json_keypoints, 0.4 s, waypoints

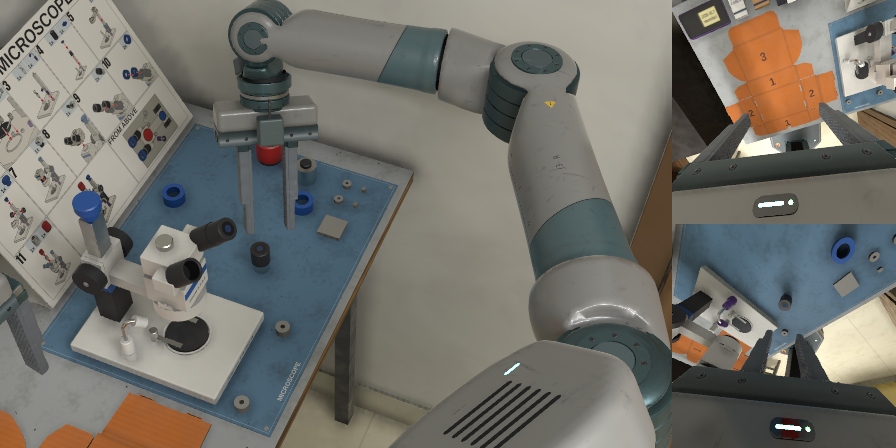R 585 -428 929, -24 36 -90, -70 -71 -9, 43. L 589 32 1092, 0 0 -100, 0 -100 0, 128. Base. Camera 31 258 1969, 35 -54 -77, -84 -55 0
{"right": {"points": [613.7, -470.3, 1037.2, 606.8, -405.1, 931.8, 562.7, -450.0, 925.9]}, "left": {"points": [588.9, 31.5, 1212.2, 588.8, -42.3, 1092.0, 588.8, 105.7, 1092.3]}, "base": [0.0, 0.0, 0.000]}

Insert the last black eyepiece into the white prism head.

{"right": {"points": [649.1, -477.6, 979.8, 633.9, -411.8, 875.7, 585.8, -452.8, 876.0]}, "left": {"points": [589.0, 31.6, 1212.0, 588.7, -42.2, 1091.8, 588.7, 105.8, 1092.1]}}
